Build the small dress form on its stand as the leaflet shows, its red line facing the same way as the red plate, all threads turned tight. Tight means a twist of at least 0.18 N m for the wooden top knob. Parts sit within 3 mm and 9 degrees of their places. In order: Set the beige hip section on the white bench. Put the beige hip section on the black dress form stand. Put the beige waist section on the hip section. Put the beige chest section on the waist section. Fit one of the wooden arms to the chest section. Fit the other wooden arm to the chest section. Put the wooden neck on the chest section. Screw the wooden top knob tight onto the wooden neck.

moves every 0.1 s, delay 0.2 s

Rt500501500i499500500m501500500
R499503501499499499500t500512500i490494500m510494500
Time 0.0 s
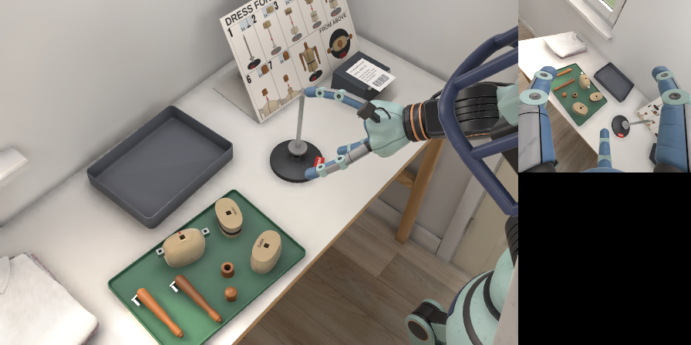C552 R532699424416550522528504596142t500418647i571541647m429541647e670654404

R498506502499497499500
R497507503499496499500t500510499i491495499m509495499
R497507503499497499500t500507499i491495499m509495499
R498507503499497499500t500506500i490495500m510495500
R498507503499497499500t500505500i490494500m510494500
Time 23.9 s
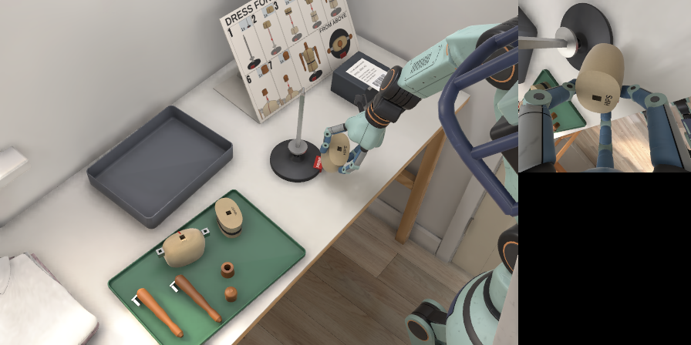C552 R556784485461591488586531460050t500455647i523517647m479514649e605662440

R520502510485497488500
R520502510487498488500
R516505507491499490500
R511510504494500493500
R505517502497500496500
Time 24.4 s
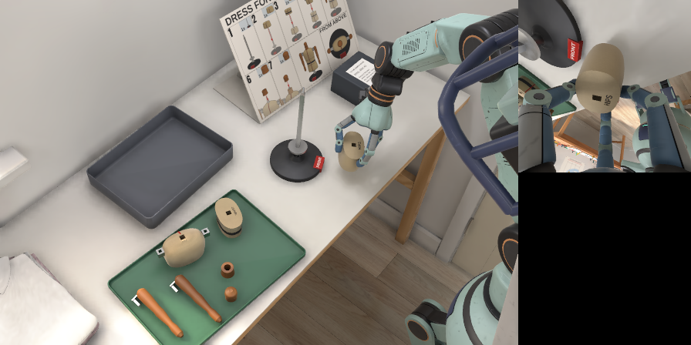C552 R566786489479592466591506459050t500455647i523517647m479514649e603670451

R501520500
R500514500
R500505500
hold
hold
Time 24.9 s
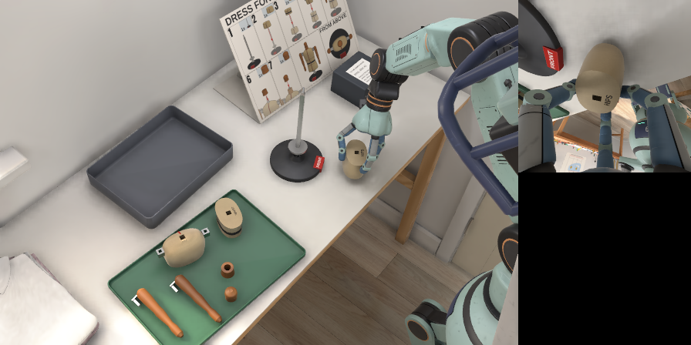C552 R567793489482591463591501459050t500455647i523517647m479514649e601675456

hold
R499507500500500498500
R499513500500500497500
R499512500
R500508500500500499500
R500504500
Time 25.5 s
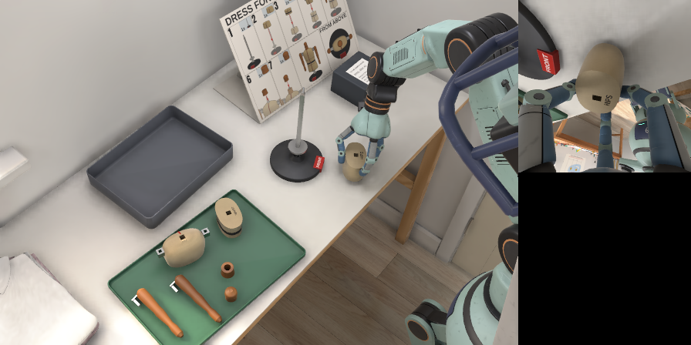C552 R567797489485592463591499459050t500455647i523517647m479514649e600677457

Rt500500499i499495500
Ri498491499
Rt500501499i497488498
Rt500491500i507499500m494504500
Rt500485499i512504500m490508500
Rt500481499i511506500m489508501
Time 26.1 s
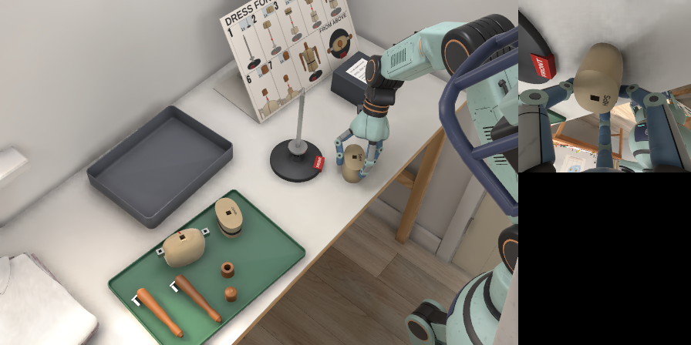C552 R567798489485592463591498459052t500450646i523514647m479513649e599678458

Rt500492500i510508500m496503500
Rt500504501i503504500m500499499
Rt500509501i500501500m501497498
Ri499499500m500498498
Rt500504500
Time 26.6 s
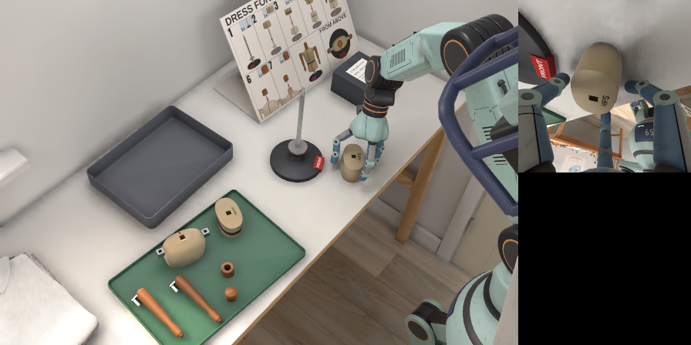C552 R567798489485592463591498459073t500441647i535521647m471517648e599678458

hold
Rm500500499
Ri500499499
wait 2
R501492502
R502482504
R502473505
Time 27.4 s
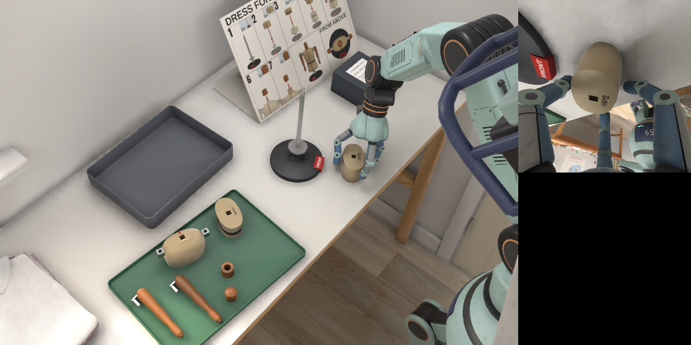C552 R567795490485592463591498459070t500444647i534520646m471517646e600677457

R502468506
R502465506
R502465505
R502471504
R501479503
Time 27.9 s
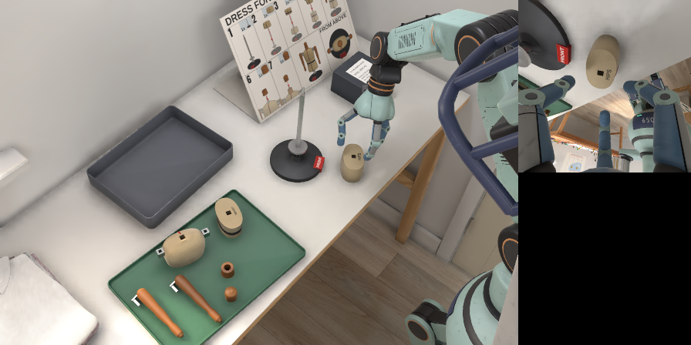C552 R569778493485592464591499459070t500444647i534520646m471517646e604670451

R500489501
R500497501
hold
R500500500
hold
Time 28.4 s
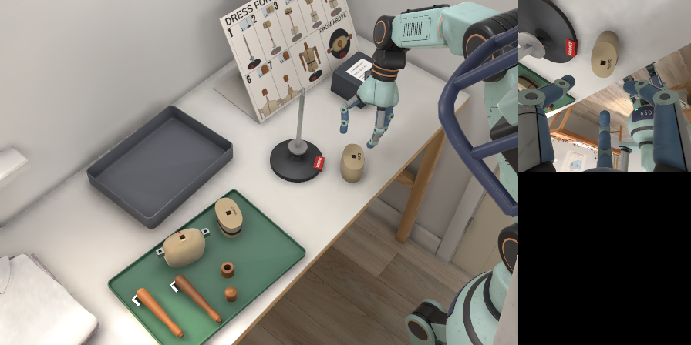C552 R569773493485592463591498459070t500444647i534520646m471517646e605668450

hold
R501500500501495505500t500498500i516509500m479512500
R503501500502490510500t500487500i526515500m469517500
R504503500503488512500m473515500
R504505499504488512500
R504506499505488513500
R504506500506488513500i501501500
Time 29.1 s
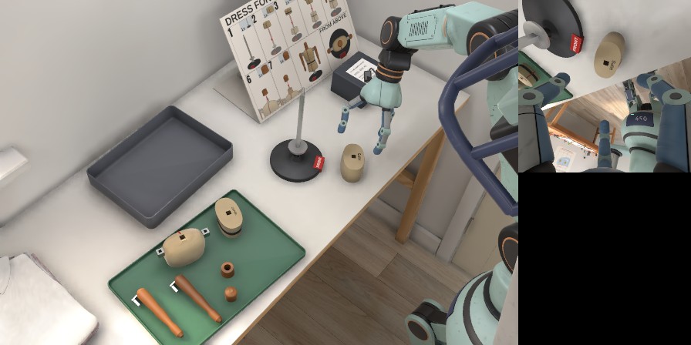C552 R570774493477590464595513473117t500432647i558533647m443533647e607667449

R503506500506488512500
R503506500507488512500
R503506499509489512500
R502506499510489512500
R502506499510489511500
